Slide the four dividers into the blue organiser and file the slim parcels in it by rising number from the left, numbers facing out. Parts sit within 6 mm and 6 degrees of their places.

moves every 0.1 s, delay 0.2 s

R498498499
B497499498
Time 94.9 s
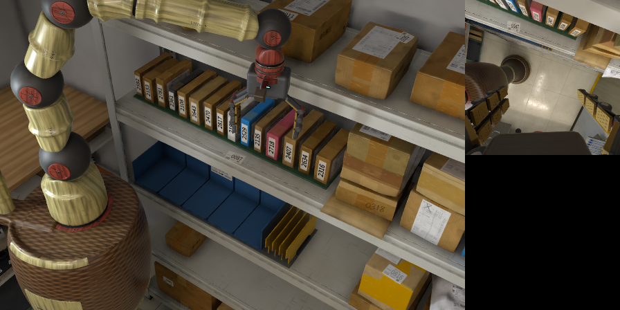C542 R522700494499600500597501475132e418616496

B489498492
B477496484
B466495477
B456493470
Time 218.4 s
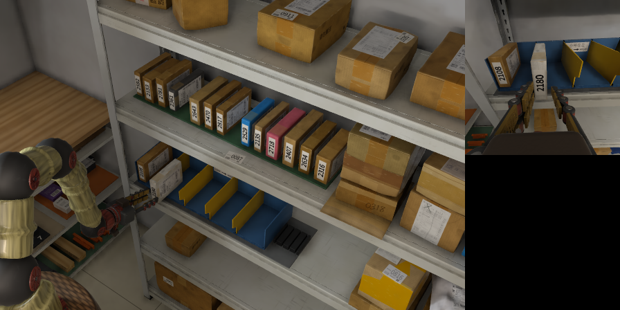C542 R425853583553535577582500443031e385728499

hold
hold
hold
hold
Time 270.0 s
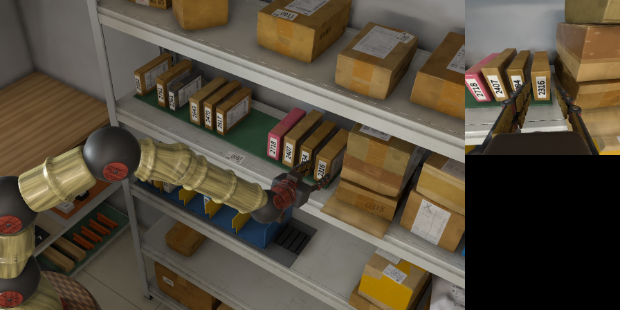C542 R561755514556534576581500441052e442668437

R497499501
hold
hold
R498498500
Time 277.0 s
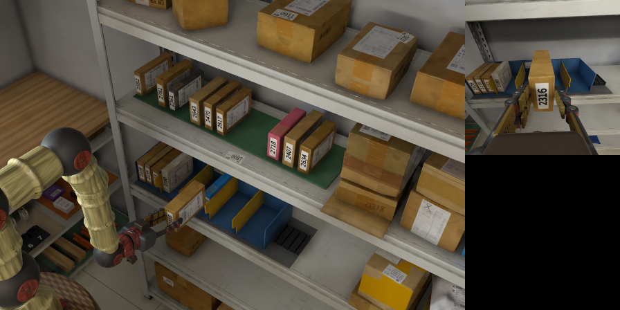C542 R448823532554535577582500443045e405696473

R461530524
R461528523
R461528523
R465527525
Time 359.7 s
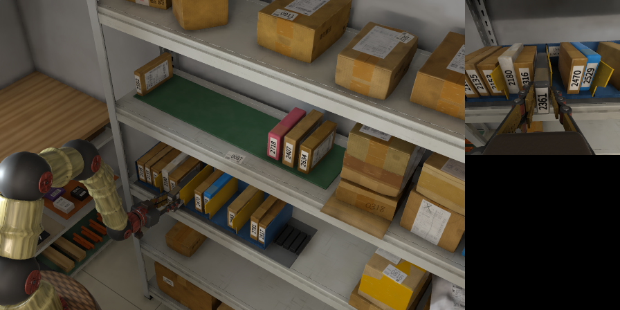C542 R446853580553535577583500444032e401728498

hold
hold
hold
R499498497
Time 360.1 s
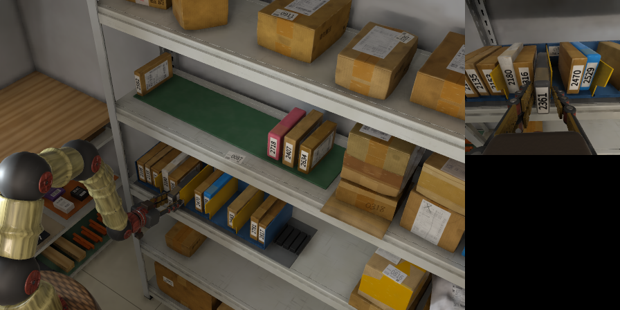C542 R446853580553535577582500443035e401728498

R494498490
R488498482
R483498481
R483497487
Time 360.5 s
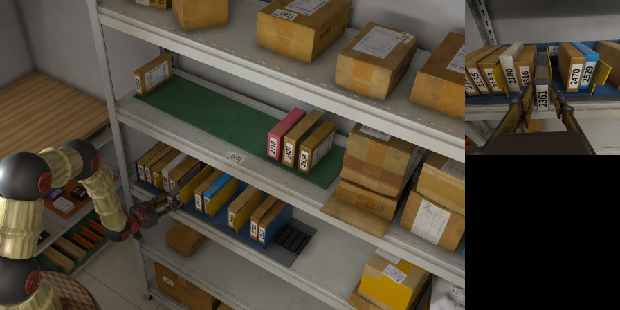C542 R444853576553535577583500444035e400727498

R490498493
R497499497
hold
R501498499500500500465
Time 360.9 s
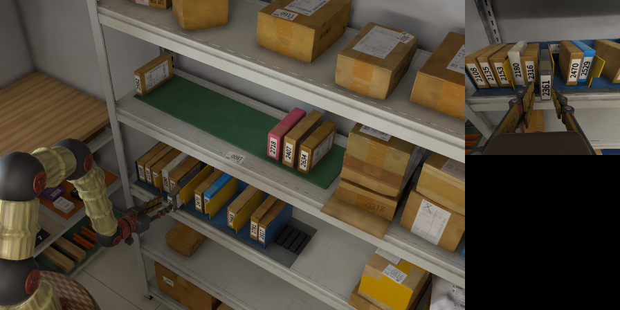C542 R439853573553535577582500443035e397726497

hold
hold
hold
hold
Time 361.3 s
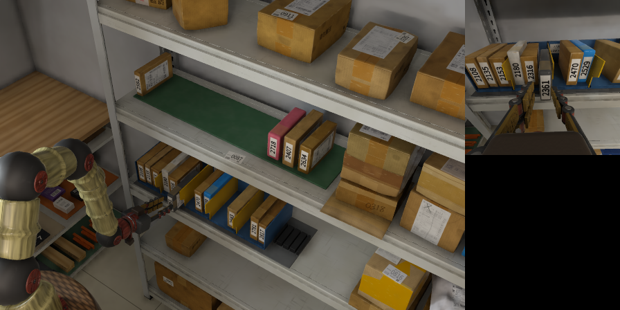C542 R439853573553535577583499443032e397726497

hold
hold
hold
hold
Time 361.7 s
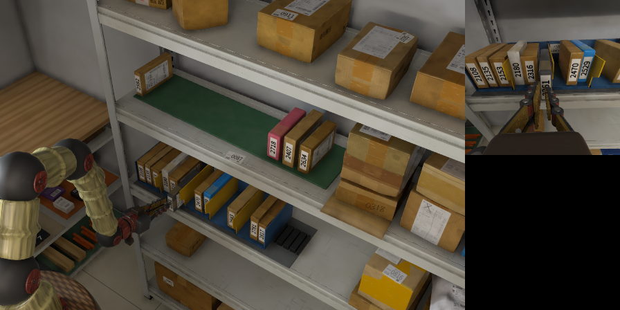C542 R439853573553535577583499443000e397726497

hold
R504498505
R508498512
R513498518
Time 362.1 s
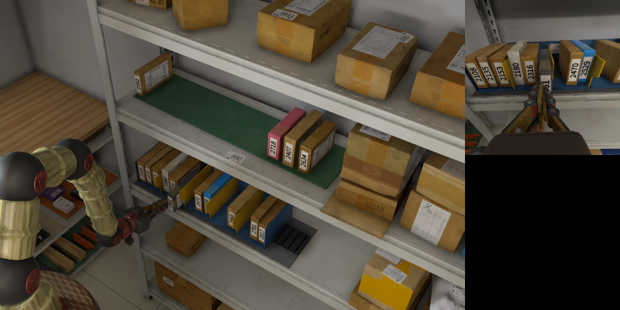C542 R440852575553535577582499443000e397726497

R514499519
R515498520
R514498519
R512497516
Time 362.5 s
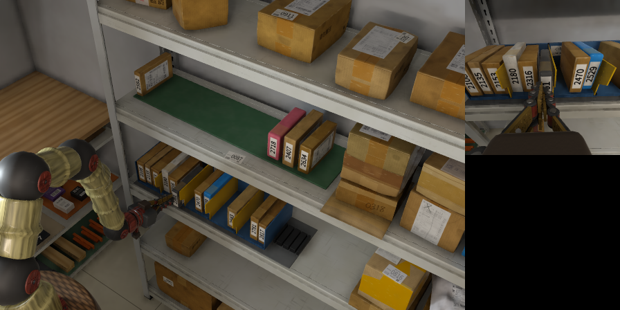C542 R446853582553535577582499443000e400728499

R508498510
R504497504
R500497498
R493495489
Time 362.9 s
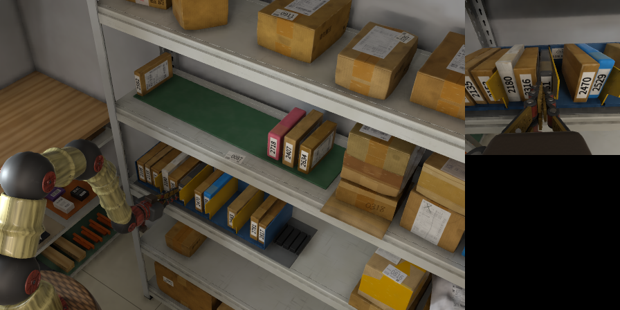C542 R449853588553535577582499443000e402730501

R488492478500501500540
R488483468500501500540
R494474463501500500540
R510465466501500500540
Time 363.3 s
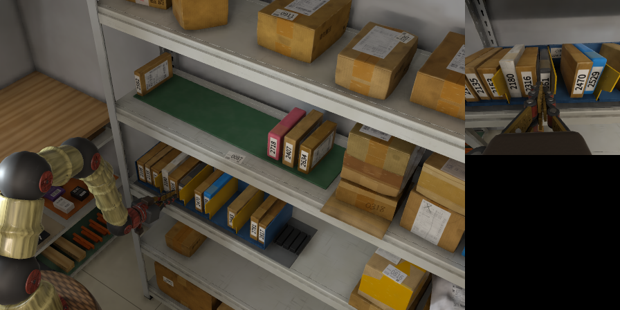C542 R445848578554535577582499443000e400724498

R525460473500500500540
R534456478500501500540
R535457478501501500535
R534456478
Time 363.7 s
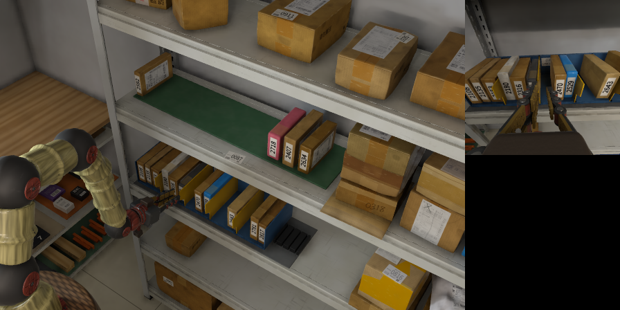C542 R453834568553535577582500443025e405709489

R533456477
R533455477
R534455477
R534456477500501500500
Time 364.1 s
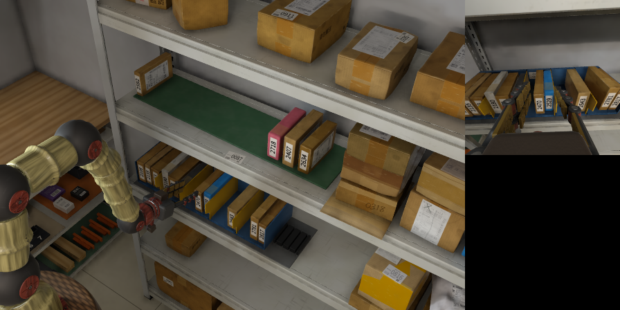C542 R466816559554535577582500443051e412693476

R534456478
R534456478
R534455477501501499500
R533456477
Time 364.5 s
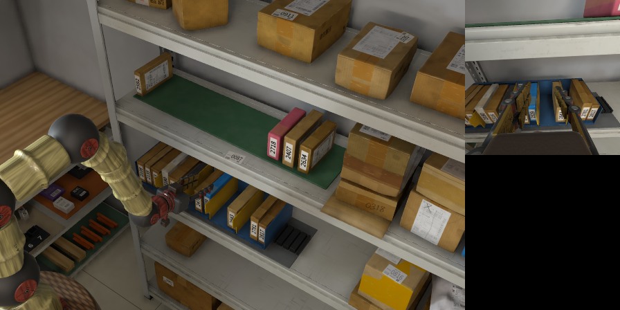C542 R480799550554535577582500443051e415679463

R533456477500501500500
R533456477
R533456477500501500500
R532457478
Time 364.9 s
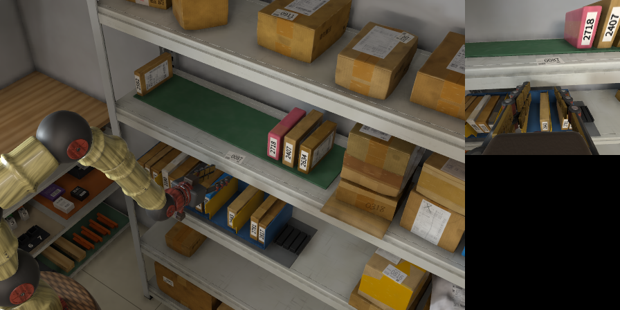C542 R496779539555534576581500442051e414668450

R532456479
R534457482
R536459488
R538471505500501500500
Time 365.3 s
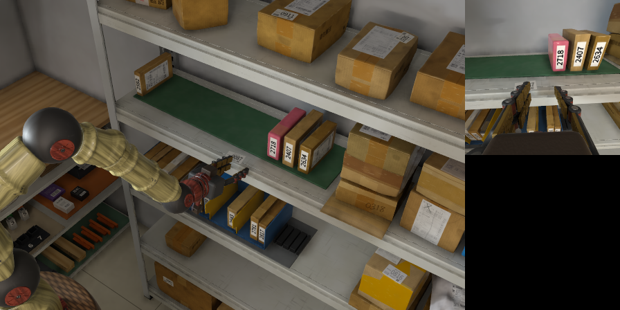C542 R510761531555534576581500442051e413659441

R537484523
R528495529
R518499525
R507499512501501499500
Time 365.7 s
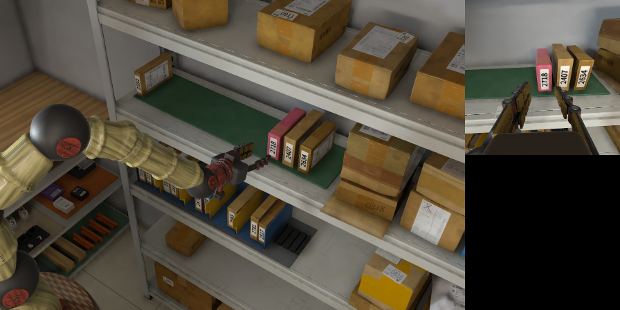C542 R525756539555535576581500441051e420660445

hold
R496496499
hold
hold
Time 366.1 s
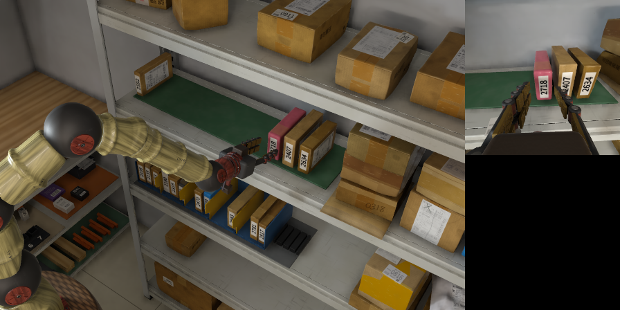C542 R525755541556534576580500441051e421661446

hold
R499500501
R498500501
hold
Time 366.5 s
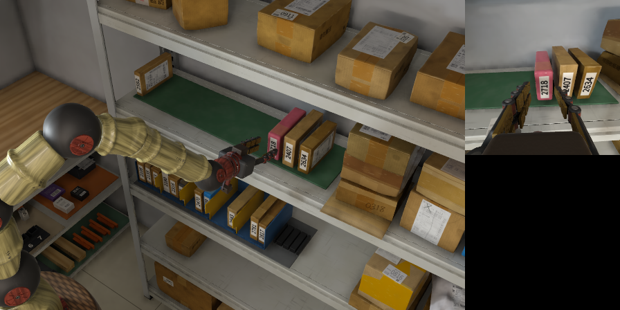C542 R526756542556534576580500441051e422661447

hold
hold
R504500503500497500500
R510501506500495500500
R512503508
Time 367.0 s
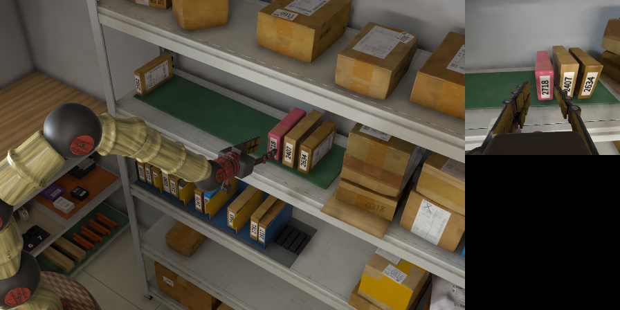C542 R526756542555534577581500442051e423662447

R509502509500498500500
R505502509
R504501509
R504501510
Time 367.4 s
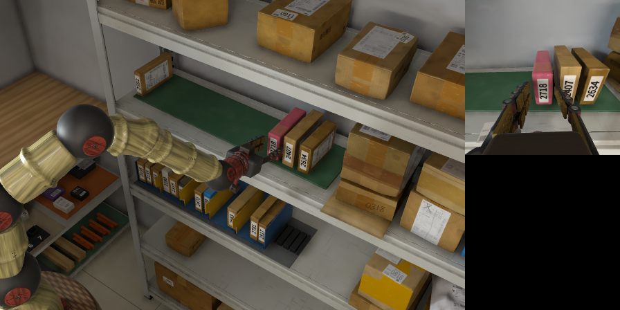C542 R530758546552534578584500445051e428664450

R505502509
R503500506
hold
hold
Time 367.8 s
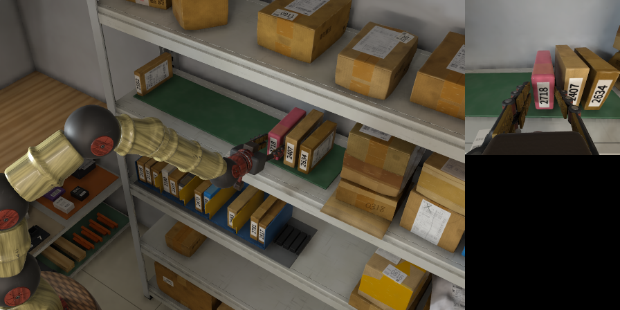C542 R533760550552534578584500445051e430667452

R498497498500500500460
R499498499500500500460
R499499500500500500460
R499499500
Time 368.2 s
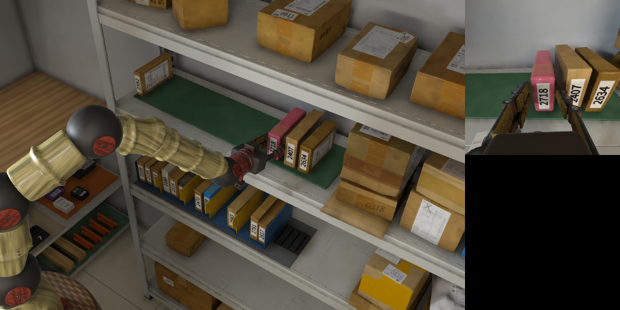C542 R533759550552534578583500445051e430666452

hold
hold
R498498499500500500460
R498498499500500500490
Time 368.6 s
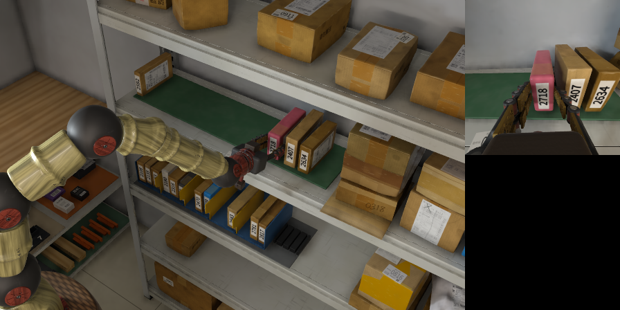C542 R533760550552534578583500445045e430667453

R498498499500500500490
R498498499500500500490
R497497498
R492494490
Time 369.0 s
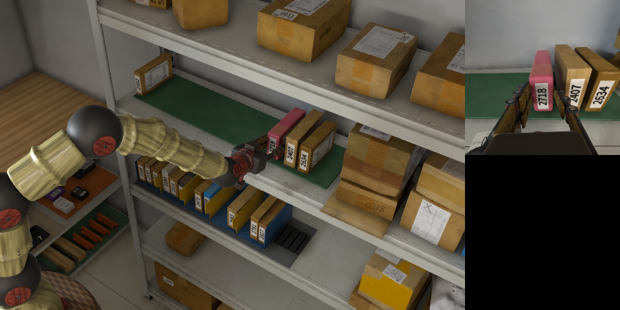C542 R533760550552534578583500445044e430667452

R485491479
R477490466
R471491457e480488478
R468493453e477488476
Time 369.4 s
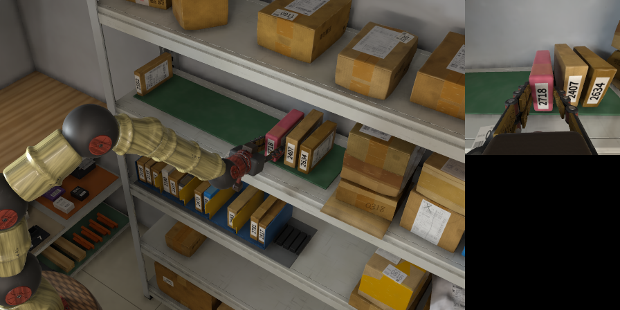C542 R529758545552535578583500445044e425662447

R468495453e477487476
R469494453e477487477
R469495453e475488477
R469496453
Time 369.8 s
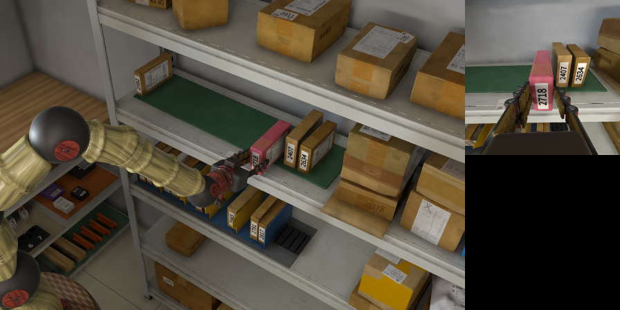C542 R516756525552534578583500445044e414656436

R468498453500501499500
R468506457
R470518463499501500500
R478535479
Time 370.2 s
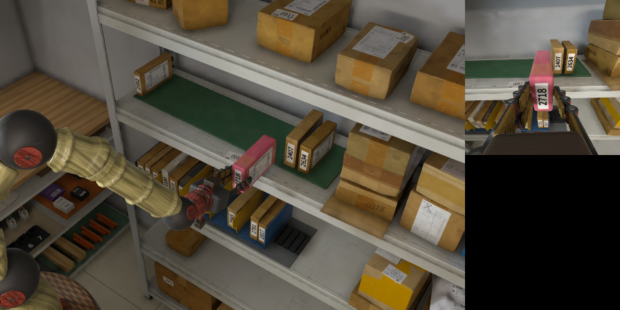C542 R503755505553534578583500444044e402651427

R486548494500501500500
R491556502
R492555504
R490554503
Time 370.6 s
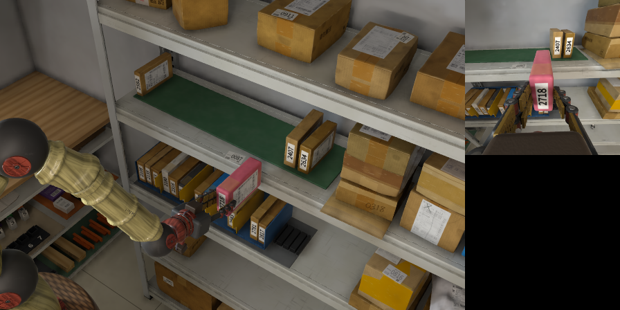C542 R494772498553535577582500443044e410659429

R489554502
R489554502
R490554504
R491555505
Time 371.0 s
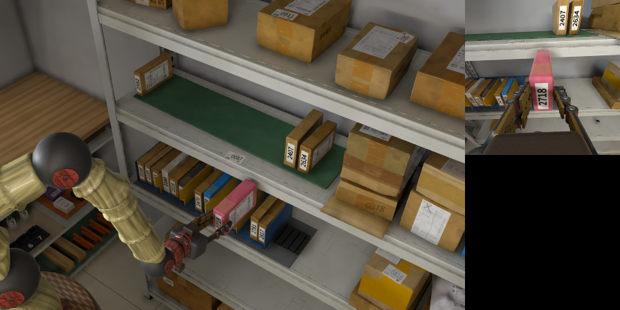C542 R490799500553535577582500443044e424675436

R491555504
R490554504
R490554504
R490553504
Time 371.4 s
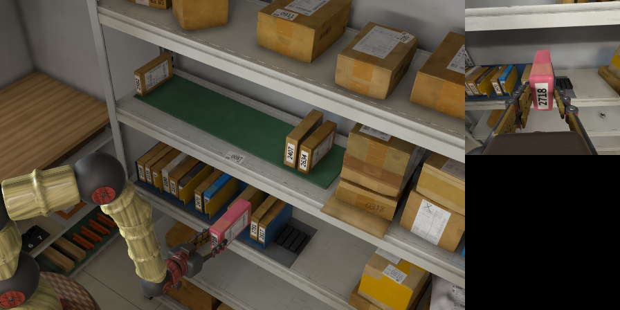C542 R488820502553535577582500443044e435695443

R490551503
R492541503
R494529502e511531512
R496514501
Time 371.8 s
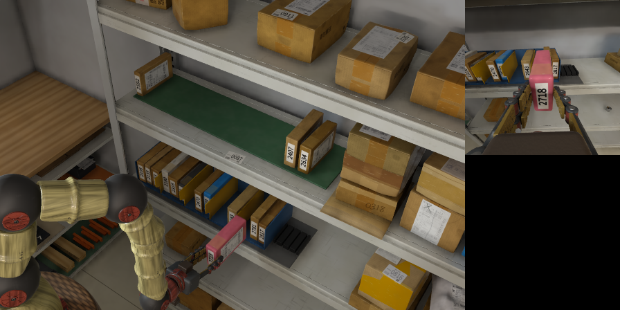C542 R484842504553535577582500443044e442716448

hold
hold
hold
hold
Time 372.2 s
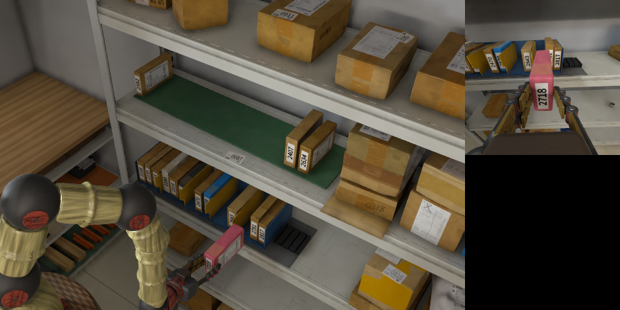C542 R483848505553535577582500443044e443719450

hold
R499498499
R499497499
hold
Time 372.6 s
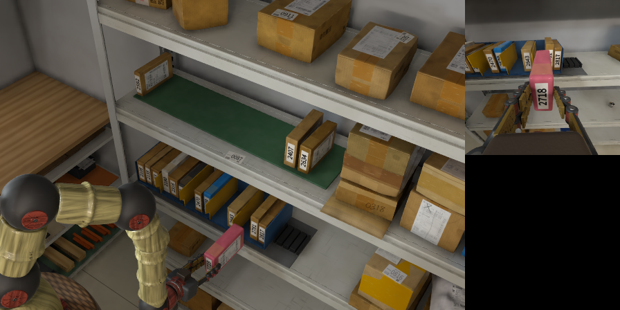C542 R483848505553535577582500443044e444719450

R499497499
hold
hold
R505500507501498499500
R510502515501497499500
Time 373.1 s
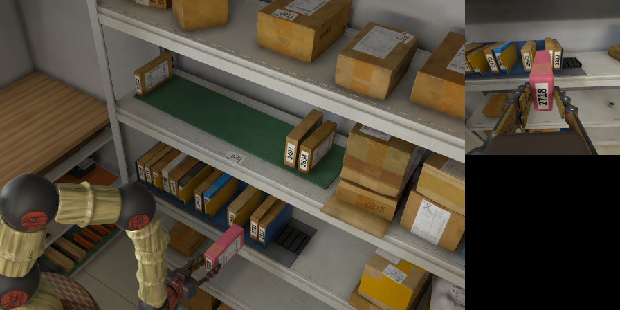C542 R483848505553535577582500443044e444719450

R510501520501497500500
R507499519500498500500
R504498518500498500500
R504497518
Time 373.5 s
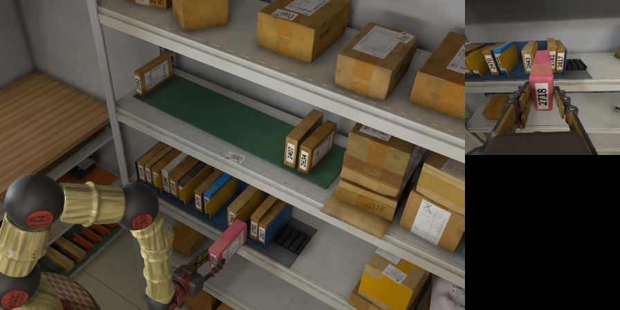C542 R488849513550535579585500447044e445721453

R507498518
R511499520
R517500525
R519501529501501499500
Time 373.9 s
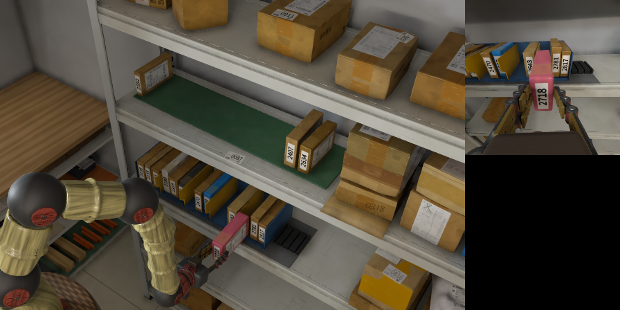C542 R491849520549535580585500447044e444722458

R519503530
R519503529500501500500
R517502525500501500500
R512501519500501500510
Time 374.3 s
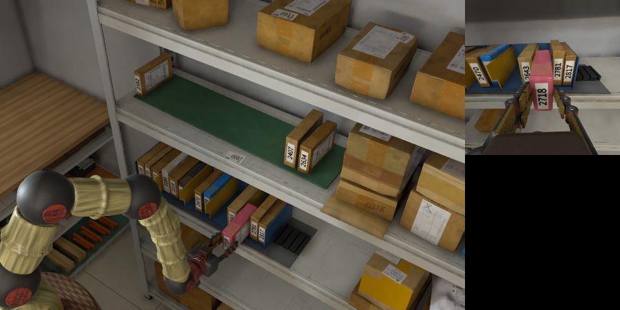C542 R500852533550535579584500446044e445726464

R506501509500500500506
R501500502500500500500
hold
hold
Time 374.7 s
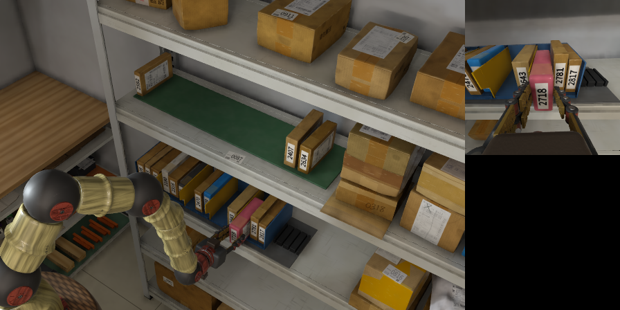C542 R503852538551534579584500446045e445728467

hold
R498498498
R494498491
R489498484
R490498481500502500500
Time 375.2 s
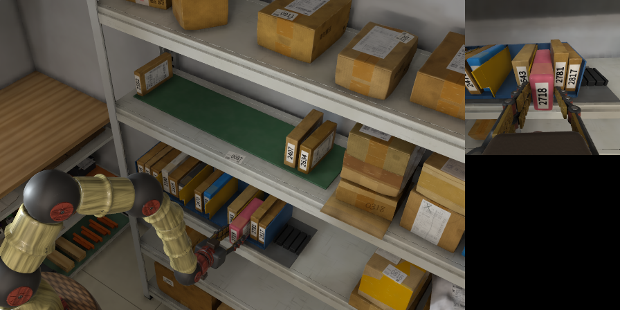C542 R503853538551535579584500446050e445727466

R493499482500503500500
R497499490
R498500496500501500500
hold
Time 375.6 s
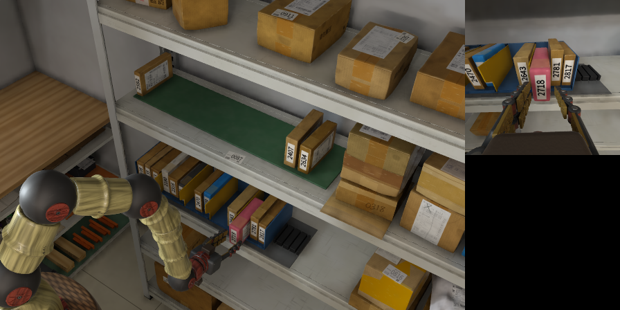C542 R500852531553535577583500444050e445726464

R499498500500500500460
R499498499500500499460
R499498499500500499460
hold
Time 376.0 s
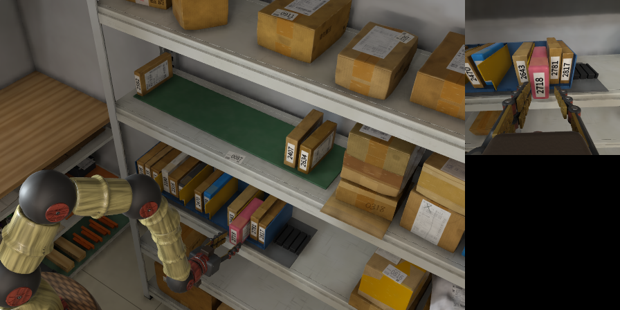C542 R500853531553535577582500443050e444726464

R499498500500500500460
R499498500500500500461
hold
hold
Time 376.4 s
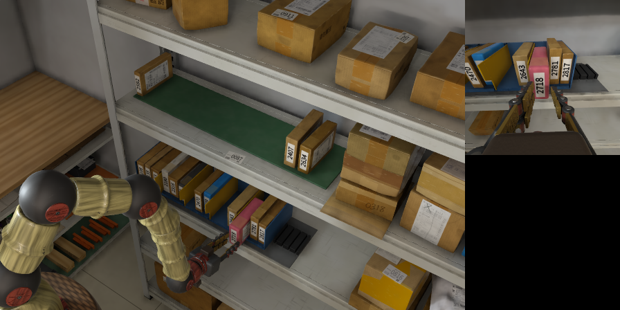C542 R500853530553535577582500443022e444726464

hold
hold
hold
hold
